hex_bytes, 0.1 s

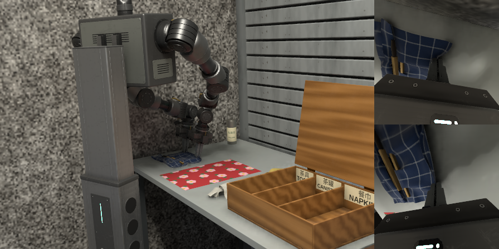R 20 611 2137, -22 97 4, 85 17 50, 2. L -45 614 2252, -15 98 -8, 86 17 48, 2. Base. Camera 639, -1 21 98, 100 6 0

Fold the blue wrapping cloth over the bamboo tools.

7F982C823800800800FFF80A82E814800800800FFF800800800
